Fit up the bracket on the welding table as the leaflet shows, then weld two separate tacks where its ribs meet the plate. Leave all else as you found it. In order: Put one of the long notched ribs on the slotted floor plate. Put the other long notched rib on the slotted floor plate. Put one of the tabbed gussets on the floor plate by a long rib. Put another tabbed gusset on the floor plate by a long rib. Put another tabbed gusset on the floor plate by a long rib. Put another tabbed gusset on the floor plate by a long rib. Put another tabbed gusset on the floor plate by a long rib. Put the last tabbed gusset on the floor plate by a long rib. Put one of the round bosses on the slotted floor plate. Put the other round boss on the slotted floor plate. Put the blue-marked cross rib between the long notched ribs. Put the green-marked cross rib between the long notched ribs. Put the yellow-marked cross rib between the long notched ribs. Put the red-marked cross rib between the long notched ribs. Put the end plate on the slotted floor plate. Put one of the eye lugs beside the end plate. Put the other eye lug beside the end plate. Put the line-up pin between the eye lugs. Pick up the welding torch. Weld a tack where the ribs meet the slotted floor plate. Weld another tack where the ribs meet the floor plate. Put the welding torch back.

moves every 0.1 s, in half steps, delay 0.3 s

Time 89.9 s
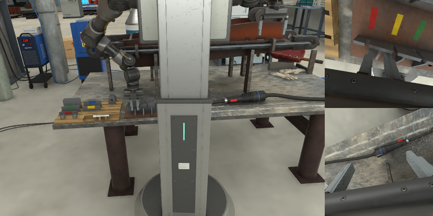C525 R641555593500600500400500507110e676476545 L452656590500600501600500507022e403546596

L431486487497464500500
L405496485499452499500e425464436
L388500482500444500500e419460422
L383500479500440500500e425458417
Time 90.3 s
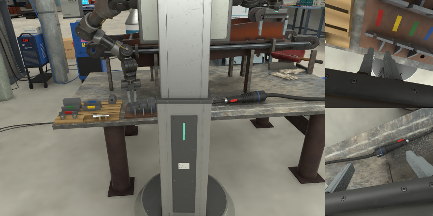C525 R641555593500600500400500507110e676476545 L448643589500600501599500514023e396538595

L383500479500440500500e433458417
L384500480500440500500e443458421
L383500479500438500500e453460425
L384504480500440500500e463464435
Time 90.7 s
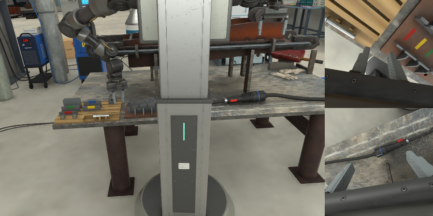C525 R641554593500600500400500507110e676476545 L427643586500600500587500550038e380531580

L384512480500440500500e473472445
L383520479500440500500e482482456
L384524480500440500500
L388526482500442500500
